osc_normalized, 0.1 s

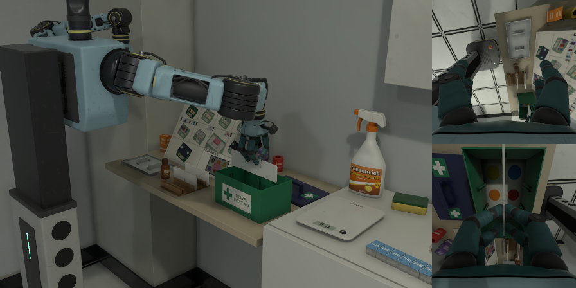R 445 -308 164, 0 0 -100, -100 6 0, 0, tips 19 -6 130, 19 6 131, -19 6 130, -19 -6 130. L 338 240 352, 0 0 -100, 98 -18 0, 112, tips 19 66 131, 19 -66 131, -19 -66 131, -19 66 131. Base. Camera -615 -1256 669, 65 69 -31, 73 -69 0

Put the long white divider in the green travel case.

[0.000, 0.001, -0.034, 0.000, 0.000, 0.000, 1.00, 0.000, 0.000, 0.000, 0.000, 0.000, 0.000, 0.000, 0.000, 0.000, 0.000, 0.000, 0.000, 0.000, 0.000, 0.000, 0.000, 0.000, 0.000, -1.00, 0.000, 0.000, 0.000, 0.000, 0.000, 0.000, 0.000, 0.000, 0.000, 0.000, 0.000, 0.000, 0.000, 0.000, 0.000]
